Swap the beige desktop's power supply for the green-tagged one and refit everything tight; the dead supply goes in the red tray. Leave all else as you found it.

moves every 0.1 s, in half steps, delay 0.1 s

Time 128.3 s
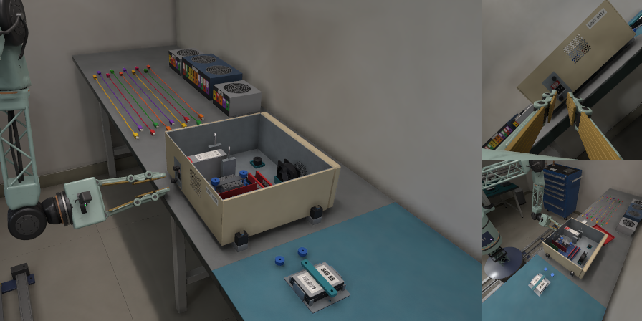C532 R449668488587500549531578446029e373552466

R508500503499500502496
R516500508500500500491
R525500513
R526500516500498500500
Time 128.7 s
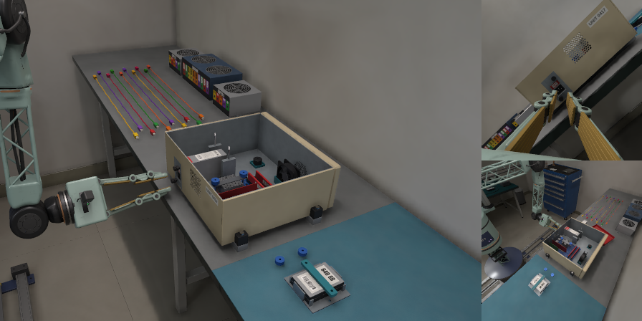C532 R451668488587500549530578446023e375551466

R523500512
R516500510
R509500505
R504500501494500498489
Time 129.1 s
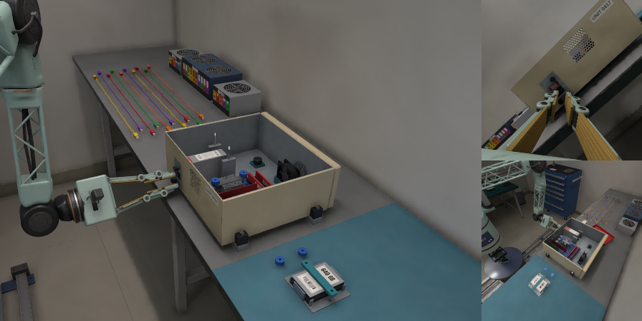C532 R455668491587500549531578446020e380551467

R499498502470500483500
R497496503446500468500
R496496505433500462500
R496498505429500460500
